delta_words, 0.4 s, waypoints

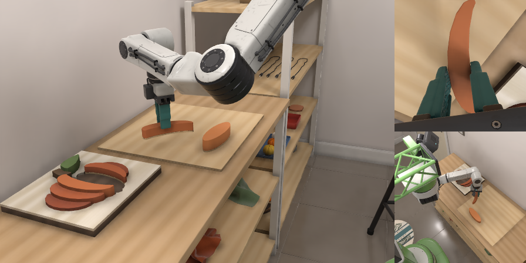R -105 439 1105, 2 100 1, 34 1 -94, 28. Base. Camera 540, -1 39 92, 100 2 0

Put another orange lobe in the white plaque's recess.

R left 97 down 1 near 114 cw 28 tipright 1 close 28 B500500500
